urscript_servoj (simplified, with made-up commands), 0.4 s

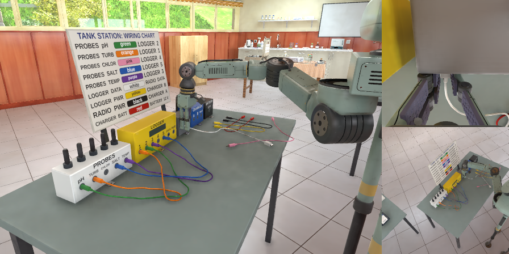R joints 58 104 -96 76 105 -85 16, 805 -211 50, 5 0 -100, 0 -100 0, 16. Torso joints 618. Base. Camera 275 750 436, 44 -83 -34, -89 -47 0
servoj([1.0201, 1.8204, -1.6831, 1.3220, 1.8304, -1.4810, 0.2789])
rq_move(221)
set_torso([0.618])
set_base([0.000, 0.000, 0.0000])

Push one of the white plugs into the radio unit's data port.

servoj([1.0431, 1.8217, -1.6745, 1.3565, 1.8201, -1.4599, 0.2995])
rq_move(255)
set_base([0.000, 0.000, 0.0004])
